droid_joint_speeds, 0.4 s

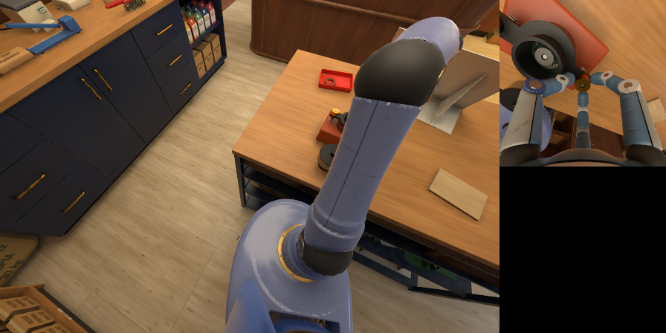R joints -5 30 -44 89 22 70 63, 494 -211 133, 0 0 -100, -27 -96 0, 28, tips 0 -22 147, 19 11 146, -19 11 146. Torso joints 463. Base. Head 8 62. Camera 4 160 628, 47 6 -88, 14 -99 0

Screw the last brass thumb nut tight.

[0.32, -0.11, 0.47, 0.00, -0.25, -0.05, -1.87, 0.80, 0.000, 0.000, 0.000, 0.000, 0.000, 0.000, -0.003, 0.000, 0.000, 0.000, 0.000, 0.000, 0.000, 0.00, 0.00]
